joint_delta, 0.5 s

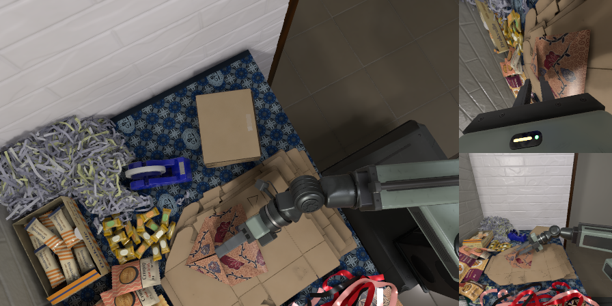R joints -65 8 43 -40 45, 252 703 54, -8 88 -47, -6 -48 -88, 22. Torso joints 395. Camera 316 651 988, 15 -9 -99, -50 -87 0

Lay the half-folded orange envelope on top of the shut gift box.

R452504307562681500
